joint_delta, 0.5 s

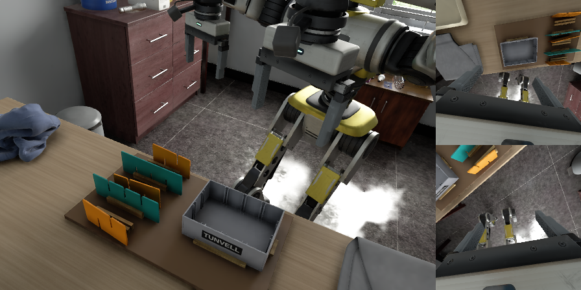R joints 111 52 -91 119 -71 97 -111, 357 -186 996, 0 0 -100, 0 -100 0, 110. L joints 126 27 -112 70 -59 97 -141, 508 175 1081, 0 0 -100, 0 -100 0, 110. Torso joints 334. Base. Camera 857 367 1311, -58 -55 -61, -73 68 9

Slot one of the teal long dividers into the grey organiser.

R500497500499500500501500 L500504500503499500500500 B540504628
